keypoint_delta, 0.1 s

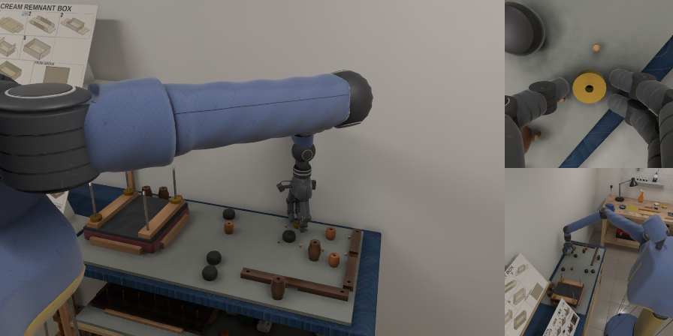R 170 764 1236, 0 100 0, -22 0 98, 43, tips 0 -34 177, 15 32 178, -15 32 178. Base. Camera 801, 0 41 91, 100 -1 0

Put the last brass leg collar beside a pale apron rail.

R500501500495500520504500480t500512500i500489500m500489500 B500500500
